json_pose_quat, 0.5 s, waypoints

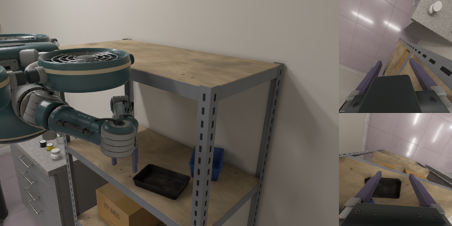R 241 -251 164, 2 1 -100, -24 97 0, 80. L 227 278 112, 0 0 -100, 85 52 0, 80. Camera -254 -924 699, 68 63 -37, 69 -72 2
{"right": {"position": [0.241, -0.251, 0.164], "rotation": [0.011, -0.122, 0.992, 0.003], "gripper": 0.080}, "left": {"position": [0.227, 0.278, 0.112], "rotation": [0.001, 0.490, 0.872, 0.000], "gripper": 0.080}}

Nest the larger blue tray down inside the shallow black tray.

{"right": {"position": [0.241, -0.251, 0.117]}, "left": {"position": [0.227, 0.278, 0.065]}}
